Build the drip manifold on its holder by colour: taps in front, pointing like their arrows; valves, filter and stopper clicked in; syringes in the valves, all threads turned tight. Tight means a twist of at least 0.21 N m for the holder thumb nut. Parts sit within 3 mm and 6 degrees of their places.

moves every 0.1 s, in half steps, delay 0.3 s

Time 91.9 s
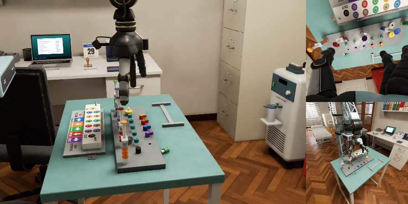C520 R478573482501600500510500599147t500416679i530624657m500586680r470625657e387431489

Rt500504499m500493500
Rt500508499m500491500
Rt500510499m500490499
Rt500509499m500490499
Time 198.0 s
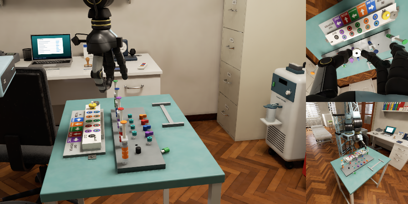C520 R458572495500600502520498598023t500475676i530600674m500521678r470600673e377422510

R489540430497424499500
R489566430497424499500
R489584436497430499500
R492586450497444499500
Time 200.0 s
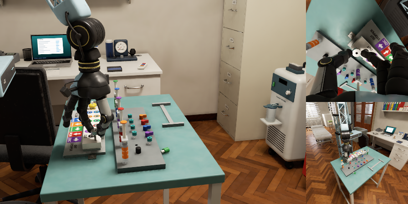C520 R452598465500600500423500564023t500475676i530600674m500521678r470600673e388434483

R500502500
R500504500
R500504500
R500504500
R500504500
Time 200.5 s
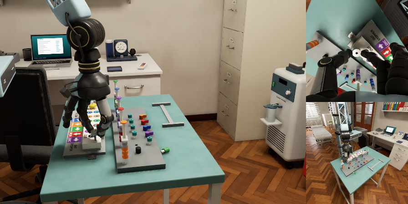C520 R452598465500600500423500564023t500475676i530600674m500521678r470600673e389434483

R501504502
R501504502
R500504500
R500506500
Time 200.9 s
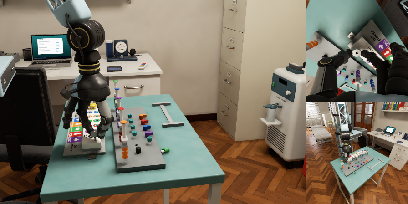C520 R452599465500600500423500564023t500475676i530600674m500521678r470600673e389434483

R502508499
R500510500
R500510500
R500496500
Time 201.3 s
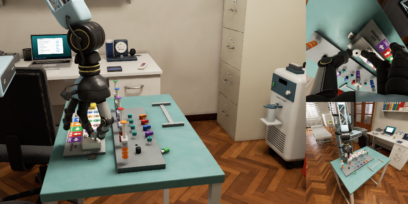C520 R452600465500600500423500564023t500475676i530600674m500521678r470600673e390435482

hold
hold
hold
hold
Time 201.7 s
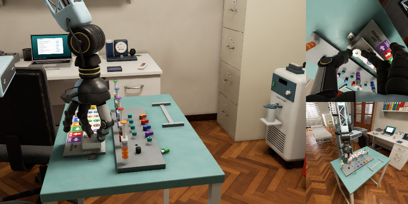C520 R452601465500600500423500564023t500475675i530600674m500522678r470600673e390435482

hold
Rt500502500m500496499
Rt500501500m500500501
Rt500499500m500501500
hold
Rt500498500m500501499
hold
Rt500495500m500504500
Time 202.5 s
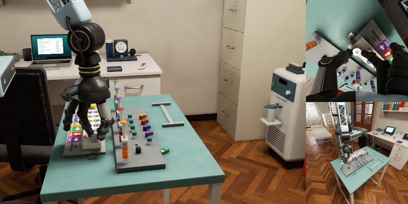C520 R452601465500600500423500564025t500474676i530600674m500523679r470600673e390435482

Rt500497500
Ri500510494m500504500r500510494
Rt500499500i500516490r500515491
Ri500516489r500516490
Rt500499500i500513490r500513491
Ri500510493r500510492
Rr500507494
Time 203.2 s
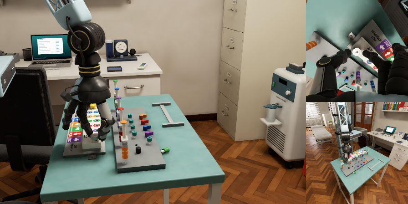C520 R452601465500600500423500564034t500471676i530612667m500528678r470611667e390435482

Ri500504497
R500500500500498500500r500502498
R499500498501494502500
R499500498501486502500
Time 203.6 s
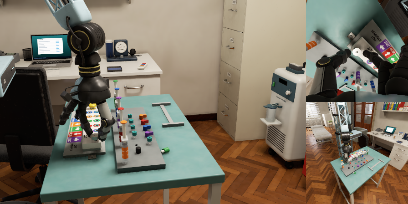C520 R452601465500600500423500564035t500470676i530623658m500528678r470622659e390435482

R499502498500478500500r500501500
R497504499500470500500t500503500m500496500e489506472
R497506499500466500500t500505500m500495500e481510456
R499504498500474500500m500495500e482510458
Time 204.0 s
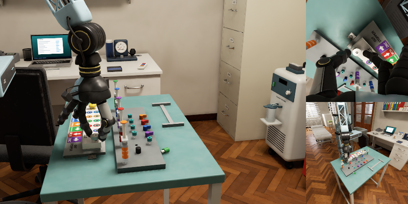C520 R452601465500600500419499558035t500470676i530624657m500528678r470624657e390436481

R500500500500490500500t500505500m500495500e488506474
R501500502500512500500t500505500m500495500e497502493
R501500502500534500500t500502500m500497499
R501500502500560500500t500505498i500496503m500490496r500497502
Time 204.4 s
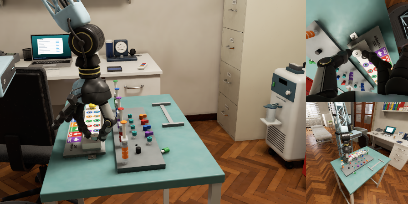C520 R452602464499600500409499541027t500473676i530624657m500524678r470625657e387437474

R503500501500586500500t500509496i500493506m500484493r500493506
R502500499500602500500t500511496i500493506m500482493r500493506
R502500499500608500500t500512496i500492506r500492506
R502500499500596500500i500492506m500482494r500492506
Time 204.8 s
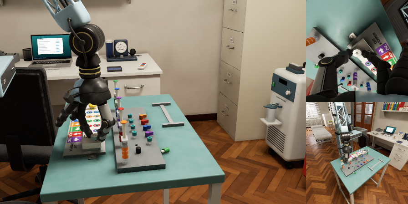C520 R452602465499600500421499561024t500475676i530623658m500522678r470624658e388437475

R502500499498572501500i500492506r500492506
R502498499498544501500i500492505r500492505
R502498499500518500500i500492505r500492505
R502500499500504500500i500493504r500492505
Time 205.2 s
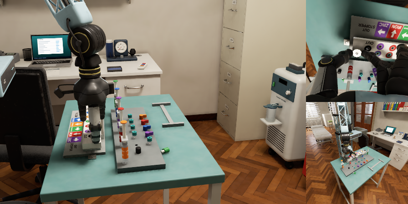C520 R452602464500600501490499600023t500476675i530613666m500522678r470613666e393436485

Rt500511496i500492504r500492505
hold
R500500500500496500500t500505498i500499501m500491497r500499500
R500500500500492500500t500501500i500505498m500500501r500504497
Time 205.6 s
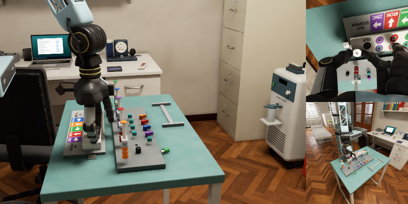C520 R453602464500600500505500600022t500476676i530604672m500522678r470604672e394436486

R500500500500484500500t500499500m500501500r500505497
R500500500500470500500
R500500500500446500500t500499499m500501499
R498500501500416500500t500499500
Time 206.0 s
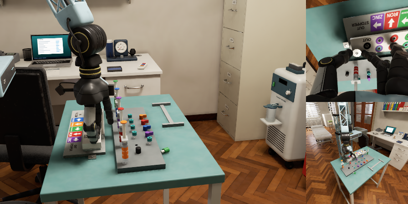C520 R453602465500600500503500600024t500475676i530602673m500522678r470601674e394436486

R498500501500398500500t500495500m500504500
R498500501500394500500t500496500
R500500500500402500500t500502500i500520485m500497500r500520485
R499500498500424500500m500495500
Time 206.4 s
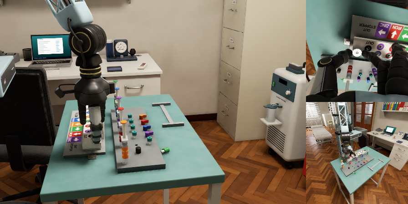C520 R453602465499600500464500593027t500474675i530605672m500524678r470605671e391436481

R499500498500452500500m500495500
Rt500504500m500500499r500506495e487504477
R501500502502506499500t500504500m500500499
R500500500502530499500t500501500m500496499
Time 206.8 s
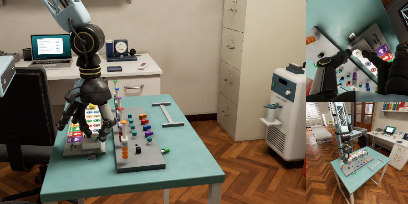C520 R452602464499600500411499545027t500474676i530622660m500524678r470621660e387438472

R501500502500554500500t500504498i500498502m500489497r500496503
R501500502500582500500t500508497i500494505m500483495r500493506
R500500500500602500500t500511496i500491508m500481493r500493506
R502498499500608500500i500492507m500482494r500492506
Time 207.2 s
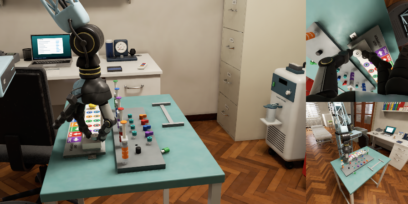C520 R452602464499600500413499549025t500476676i530625657m500524678r470625657e386438471

R502498499498600501500i500492506r500492506
R502498499498578501500i500492506r500492506
R502500499500548500500t500506498i500498502m500489497r500497502
R502500499t500501500i500506496m500498500r500503498
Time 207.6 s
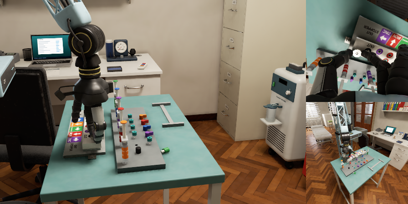C520 R452602465500600501464499593022t500476675i530617664m500521678r470617663e390436479

R502500499500494500500t500499500i500507495m500501500r500505496
R502500499500472500500
R500500500500450500500t500499499i500503498m500500499
R498500501500422500500t500499500m500501500
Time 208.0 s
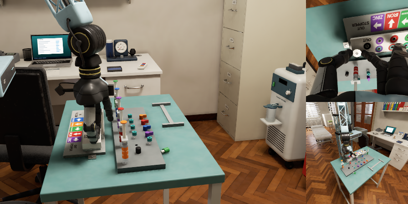C520 R452602464500600500503500600023t500476675i530611668m500522678r470612667e392436483

R498500501500402500500t500496500m500503499
R497500499500394500500t500496500m500504499
R497498499499398498500t500501500i500509492m500498500r500509493
R498498501499418498500t500504501
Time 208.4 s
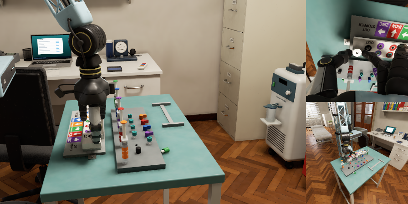C520 R453602465499600500468500595026t500474675i530616665m500524678r470616664e390436479

R500500500500446500500
R500502500500476500500t500504500m500496500
R500500500500502500500t500500499m500499500
R501498502500526500500t500504498i500504497m500493498r500499501
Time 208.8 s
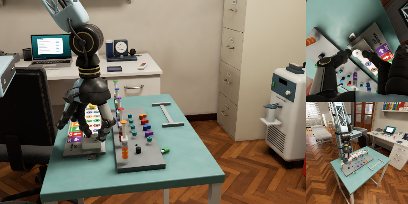C520 R452601465500600500413500550028t500473676i530619662m500524678r470623659e386438471

R503500501500548500500t500509497i500499500m500487496r500495504
R502500499500576500500t500513496i500495504m500483493r500492507
R502500499500598500500t500511496i500492506r500493506
R503500501500608500500i500492506m500482493r500492506
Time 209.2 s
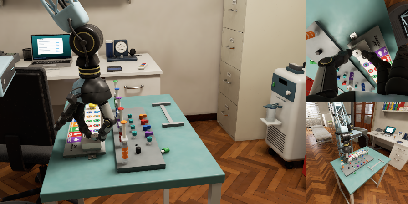C520 R452602465500600500412500547025t500475676i530621660m500523678r470625657e386438470

R503500501500604500500i500492506r500491506
R502500499500582500500i500492505r500493505
R502498499500556500500t500507498i500496503m500488496
Rt500502499i500502499m500496499r500502499
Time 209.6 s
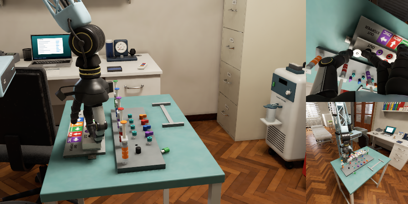C520 R452602464500600500460500591022t500477675i530614665m500522677r470616664e390437478

R503500501500498500500t500499500i500505496m500501500r500504497
R503500501500476500500i500504497
R500500500500456500500t500499500m500501500
R498500501500428500500
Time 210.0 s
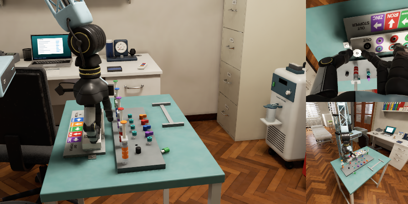C520 R452602464500600500503500600023t500476675i530609669m500522678r470610669e392436483

R498500501500404500500t500497500m500503500
R498500501500394500500t500496500m500504500e482506464
R497500499500396500500t500500501i500511491m500499500r500511491
R498500501500414500500t500504500m500495500
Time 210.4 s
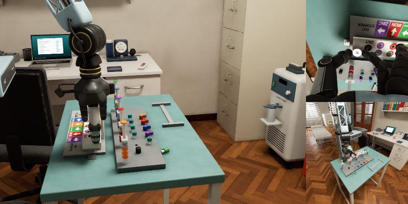C520 R453602465500600500472500596026t500475675i530613666m500524678r470614666e390436479

R498500501500438500500m500495500
R500500500500470500500t500505500m500495500
R500500500500498500500t500501499m500498499
R500500500500522500500t500505498i500497503m500491497r500497502
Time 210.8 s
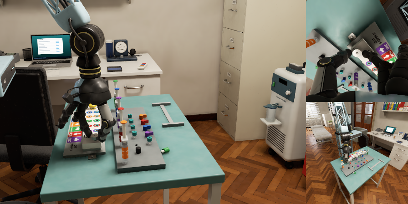C520 R452602465499600500415499552028t500473676i530621660m500524678r470622660e386438471

R500500500499542498500t500509496i500493506m500485494r500493506
R503500501499570498500t500511496m500483493r500493506
R503500501500596500500i500492506m500483494r500492506
R502498499500608500500i500492506r500492506
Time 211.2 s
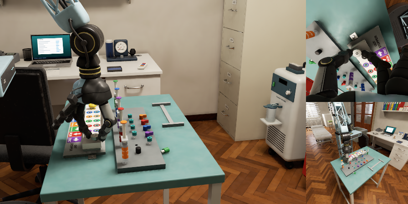C520 R452602465499600500411499546024t500475676i530624658m500522678r470624658e386438470

R502498499500606500500i500492506r500492506
R502498499500588500500i500492505r500492505
R502500499500562500500i500492505r500492505
R502498499500532500500i500493504r500492505
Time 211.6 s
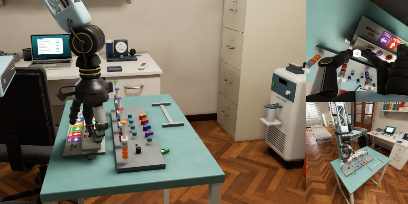C520 R452602465500600500456500590022t500476675i530614665m500521677r470614665e390437478

R502498499500510500500i500493504r500492504
hold
Ri500495502r500496502
R500500500500500500500i500496502r500495502
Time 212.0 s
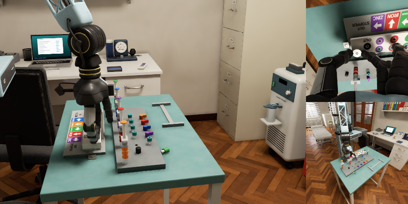C520 R452602464500600500503500600022t500476675i530605672m500521677r470605671e392436483

hold
Ri500496502
hold
R500500500500500500500
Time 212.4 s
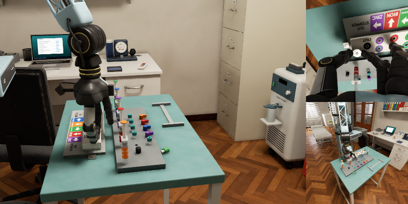C520 R452602464500600500505500600022t500476675i530598675m500521678r470598675e392436483

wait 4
R502500499500496500500t500505498m500491497
R502498499500488500500t500499500m500499500
R502498499500476500500m500501500
R502500499499460498500
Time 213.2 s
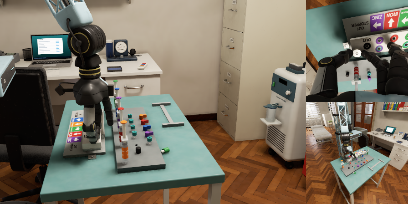C520 R452602464500600500505500600022t500476675i530595677m500521678r470595676e392436483

R500500500500432500500t500499500m500500499
R498500501500408500500m500500499
R498500501500396500500t500496500m500503500
R498500501500394500500t500499501i500521488m500502501r500524486
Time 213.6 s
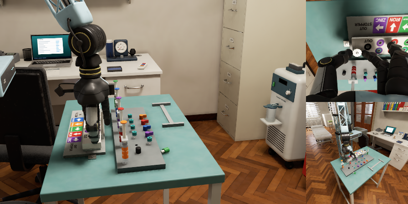C520 R453602464500600500481500598026t500475675i530595677m500524678r470595676e391436479

R498500501500412500500t500503501i500530480r500530481
R500500500500436500500
R500500500499466498500t500505500
R500500500499494498500t500502499i500504496m500496499
